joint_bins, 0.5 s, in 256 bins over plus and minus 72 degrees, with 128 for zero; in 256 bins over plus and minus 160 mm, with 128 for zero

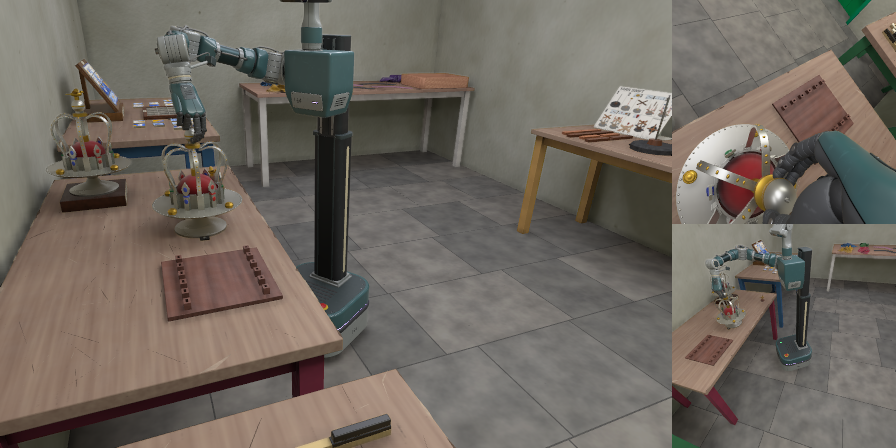R joints 106 25 -102 76 112 -75 -26, 582 -33 1022, -10 -36 -93, 24 90 -37, 30, tips 16 24 124, 24 68 125, 6 70 125, -10 42 57, -22 41 52. Torso joints 660. Base. Camera 1420 992 1308, -77 -49 -40, -55 84 3

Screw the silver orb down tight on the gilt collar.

142 128 109 139 114 136 241 40 128 128 128 128 128 128 128 128 128 128 128 128 128 129 127 128 128 128 128
